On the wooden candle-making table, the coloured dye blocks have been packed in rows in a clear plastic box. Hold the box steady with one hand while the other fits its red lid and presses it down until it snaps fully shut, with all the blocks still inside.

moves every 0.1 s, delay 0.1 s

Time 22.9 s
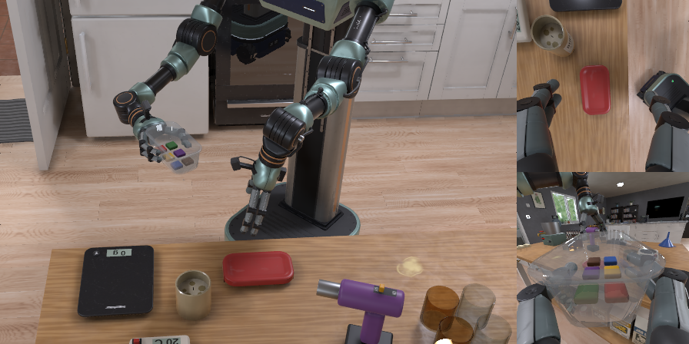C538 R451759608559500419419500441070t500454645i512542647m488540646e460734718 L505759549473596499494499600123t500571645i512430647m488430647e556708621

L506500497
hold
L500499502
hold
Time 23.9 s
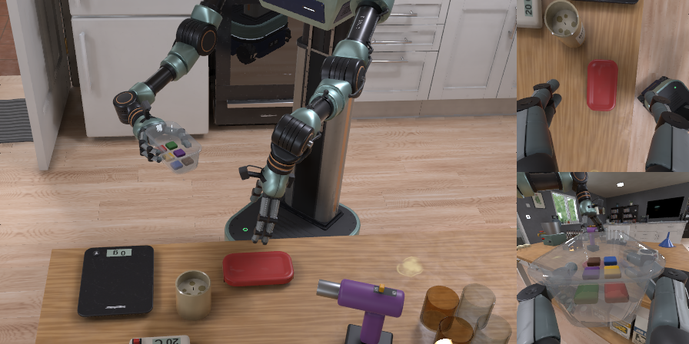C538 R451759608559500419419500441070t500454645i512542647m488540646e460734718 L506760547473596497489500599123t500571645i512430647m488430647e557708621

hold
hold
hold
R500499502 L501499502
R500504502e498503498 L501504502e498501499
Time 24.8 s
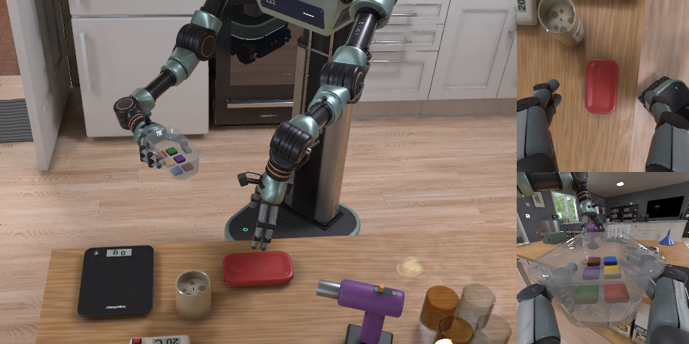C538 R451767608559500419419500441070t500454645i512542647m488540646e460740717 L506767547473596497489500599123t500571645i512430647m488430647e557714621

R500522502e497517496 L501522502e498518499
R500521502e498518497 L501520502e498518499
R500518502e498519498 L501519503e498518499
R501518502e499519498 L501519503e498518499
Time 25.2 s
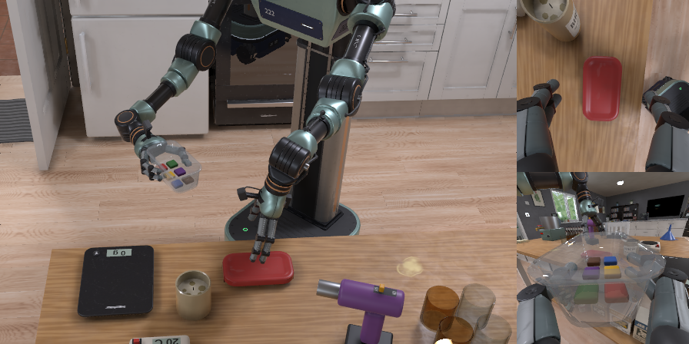C538 R451776608559500419419500441070t500454645i512542647m488540646e460748717 L506777547473596497489500599123t500571645i512430647m488430647e557723621

R501518502e499518498 L500519502e498517499
R501518501e499518498 L500517502e498516499
R501519501e498519498 L500519502e498517499
R500520502e498520498 L501520502e498518499
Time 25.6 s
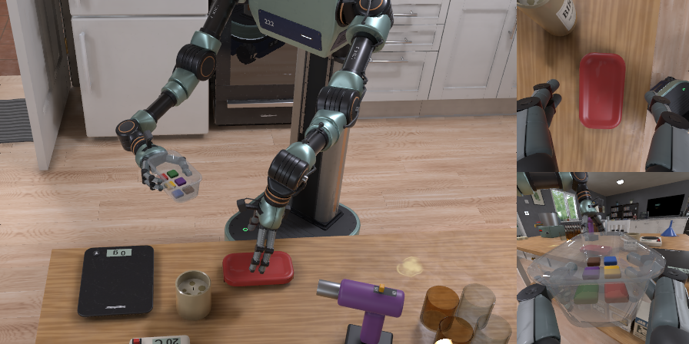C538 R451785608559500419419500441070t500454645i512542647m488540646e460757717 L506785547473596497489500599123t500571645i512430647m488430647e557732621

R500517502e499520499 L501518502e498517499
R500512502e500522501 L501513502e498517499
R501506502e501514500 Le498510499
Re499504499
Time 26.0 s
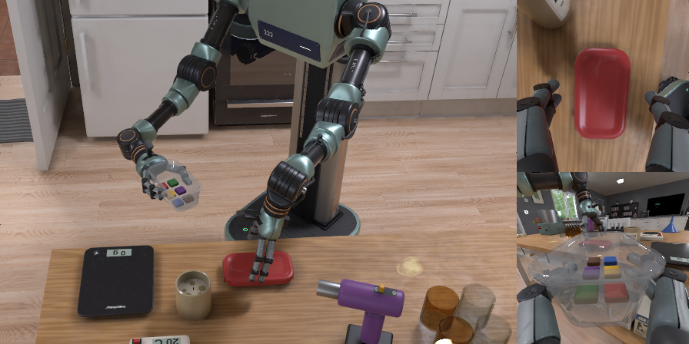C538 R451791609559500419419500441070t500454645i512542647m488540646e460766718 L506792547473596497489500599123t500571645i512430647m488430647e557740621

hold
hold
hold
L502509501t500496500i500502500m500502500
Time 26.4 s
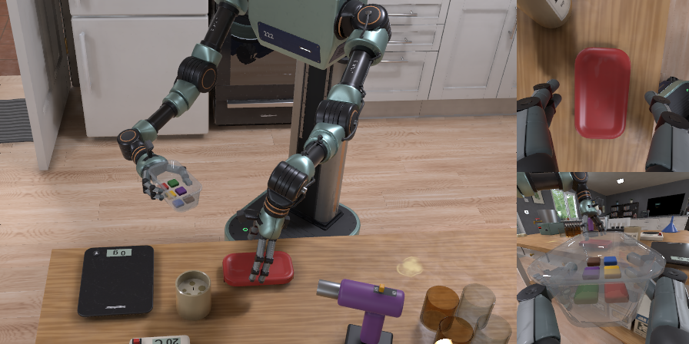C538 R451791609559500419419500441070t500454645i512542647m488540646e460766718 L506791547473596497489500599123t500571645i512430647m488430647e557740621

L504517500500499500500t500494500i500505500m500505500
L504521501
L502518501t500497500i500504500m500504500
L501512503t500498500i500504500m500504500
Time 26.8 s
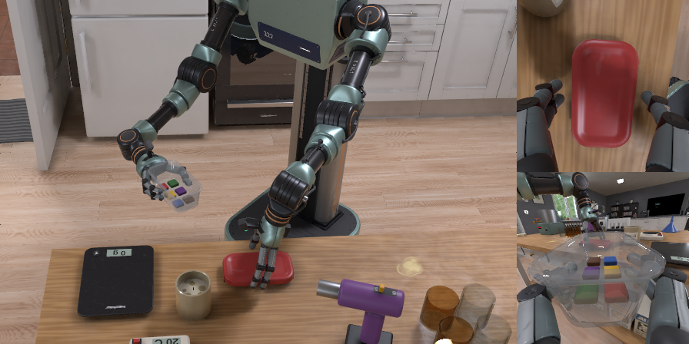C538 R451791608559500419419500441070t500454645i512542647m488540646e460766718 L507799547473596497488500599112t500565645i512436647m488436647e557740621

Lt500498500i500504500m500504500
Lt500498500i500504500m500504500
Lt500497500i500504500m500504500
Lt500497500i500504500m500504500
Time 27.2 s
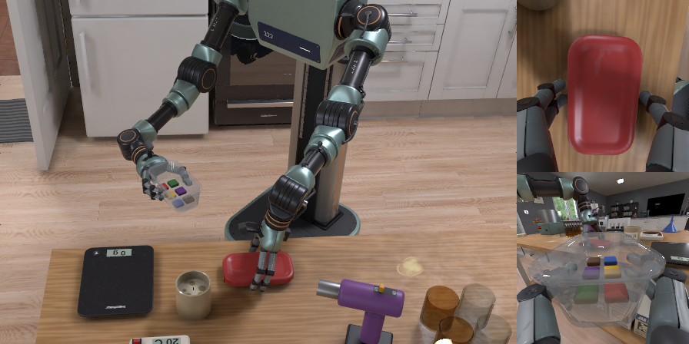C538 R451791609559500419419500441070t500454645i512542647m488540646e460766718 L507800547473596497488500599105t500562646i512440647m488440647e557740621

Lt500497500i500504500m500504500
Lt500497500i500504500m500504500
Lt500497500i500505500m500504500
Lt500497500i500505500m500504500
Lt500499500i500505500m500504500
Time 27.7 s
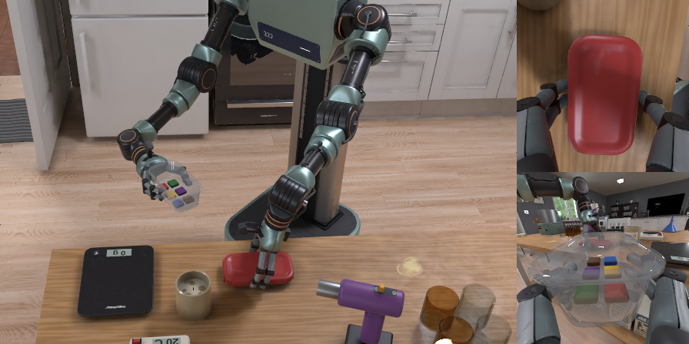C538 R451791609559500419419500441070t500454645i512542647m488540646e460766718 L507800547473596497488500599096t500558646i512446647m488445647e557740621

Lt500501500i500501500m500501500
Lt500490501i500506501m500506501
Lt500480501i500513501m500513501
R500494501e498494498 L500495502t500473500i500519500m500518500e498491498
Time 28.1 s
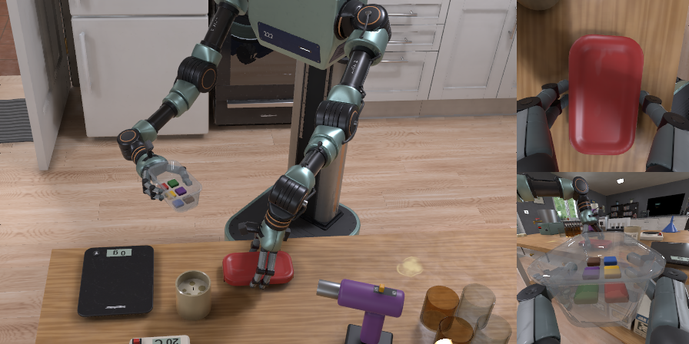C538 R451791609559500419419500441070t500454645i512542647m488540646e460766718 L507800547473596497488500599093t500557646i512447647m488447647e557740621

R500488501e498487498 L500488502m500519500e498485498
R501480502e498480498 L501480502t500474498i500521499m500521499e498478499
R501475502e499476499 L501474503e499475499
R501470502e500477500 L501470502e499474499
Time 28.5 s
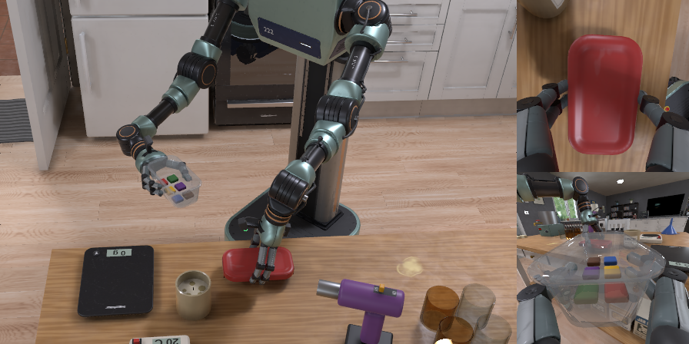C538 R451784608559500419419500441070t500454645i512542647m488540646e461760718 L507794547473596497488500599091t500556646i512447647m488447647e557734621

R501472502e500478499 L501472502e498475499
R501476502e499476498 L501476502e498474499
R501476502e498474498 L501476503e498474499
R500475502e498474498 L500475503e498473499
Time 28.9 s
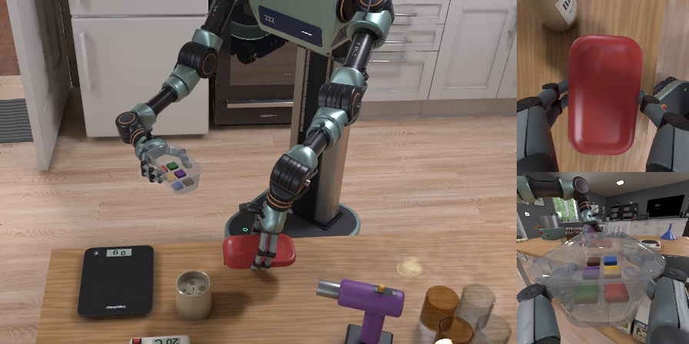C538 R451774608559500419419500441070t500454645i512542647m488540646e461751718 L507784547473596497488500599091t500556645i512447647m488447647e557725621

R500474501e498474498 L500474502e498472499
R500476502e498475497 L500476502e498473499
R501477502e498476498 L501478503e498475499
R501477502e498474497 L501477503e498474499
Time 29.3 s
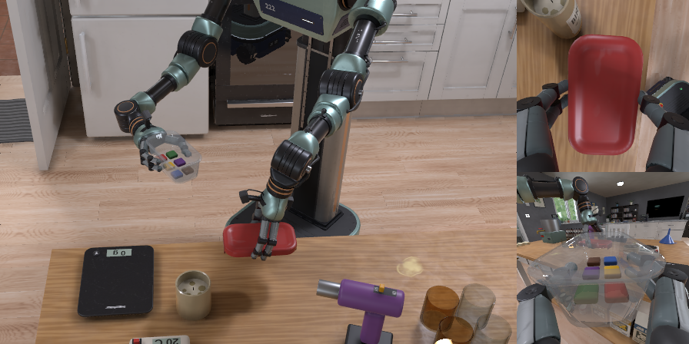C538 R451764608559500419419500441070t500454645i512542647m488540646e461742718 L507774547473596497488500599091t500556645i512447647m488447647e557715621

R501481502e497472496 L501480503e498472499
R500486502e496476495 L501486502e497477498
hold
hold
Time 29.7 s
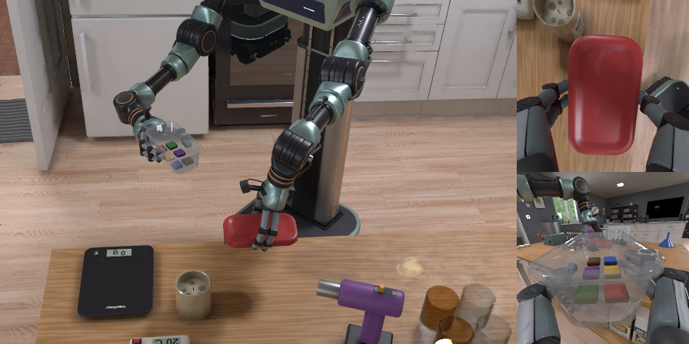C538 R451759609559500419419500441070t500454645i512542647m488540646e460733718 L507769547473596497488500599091t500556645i512447647m488447647e557708621

hold
hold
R501498502
L499495505500501500500
L492488511500506501500
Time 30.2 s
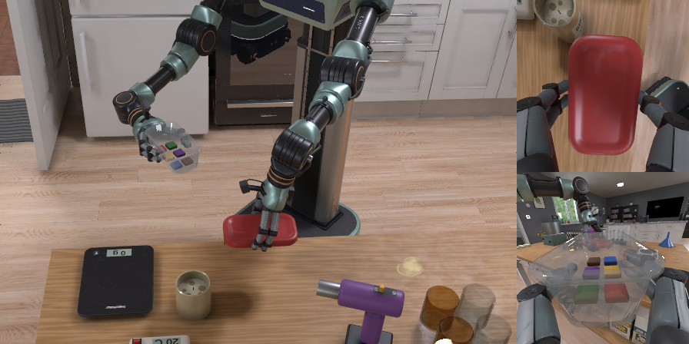C538 R451759608559500419419500441070t500454645i512542647m488540646e460734718 L507769547473596497488500599091t500556645i512447647m488447647e557708621

L483478518501511502500
L474468527501517503500
L469461533501521504500
L465458537502523505500
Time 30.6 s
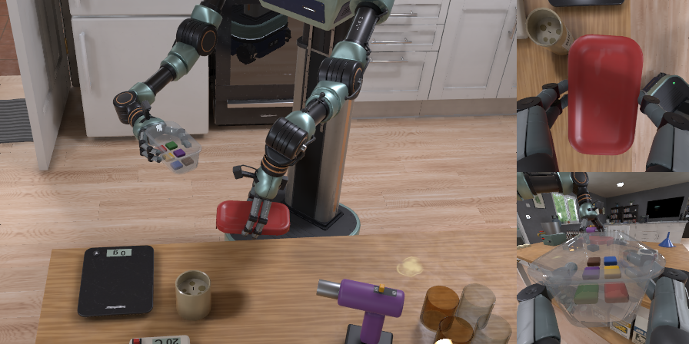C538 R451759608559500419419500441070t500454645i512542647m488540646e460734718 L500759555470595503506499600091t500556645i512447647m488447647e554711624

L465457536502523505500
L465459536502524504500
L464465537502524504500
L460475539502523504500
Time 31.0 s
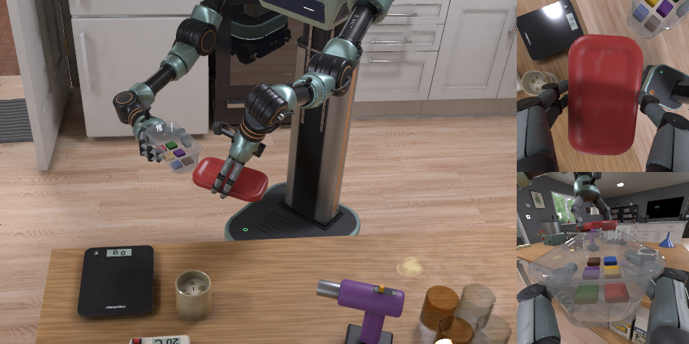C538 R451759608559500419419500441070t500454645i512542647m488540646e460734718 L485743570467593516539498592091t500556645i512447647m488447647e545707626

L457485543502523505500
L455491546502523505500
L457495545502522504500
L461499543502518503500
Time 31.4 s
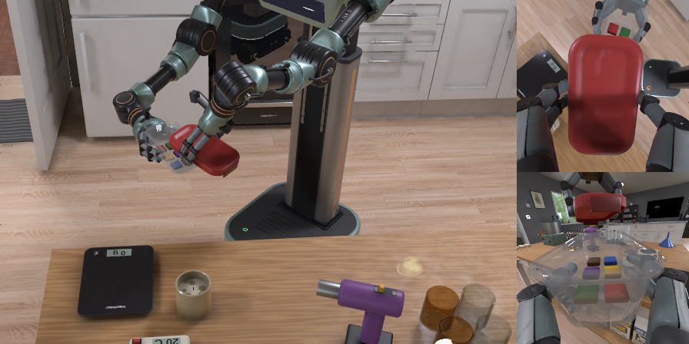C538 R451759608559500419419500441070t500454645i512542647m488540646e460734718 L468737588469590530567499574091t500556645i512447647m488447647e534702632

L467501538501513503500
L473503533501509502500
L481502524500506502500
L489501517500503501500
